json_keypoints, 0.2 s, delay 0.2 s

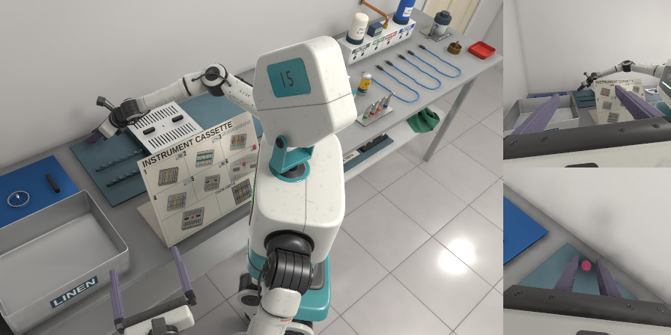R 743 -394 892, 66 -14 -74, -21 -98 -1, 39. L 362 262 1197, 42 -90 -7, -88 -43 22, 128. Base. Camera 180 764 2093, -2 -68 -73, -99 -9 11
{"right": {"points": [663.7, -377.7, 980.8, 749.0, -365.8, 892.2, 736.4, -423.1, 891.9]}, "left": {"points": [311.3, 370.7, 1205.1, 297.5, 230.6, 1213.1, 427.1, 294.1, 1180.3]}, "base": [0.0, 0.0, 0.000]}

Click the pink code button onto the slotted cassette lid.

{"right": {"points": [663.7, -377.8, 978.9, 744.8, -384.8, 890.2, 740.6, -404.4, 890.1]}, "left": {"points": [311.0, 370.6, 1205.0, 297.2, 230.5, 1213.0, 426.8, 294.1, 1180.3]}}
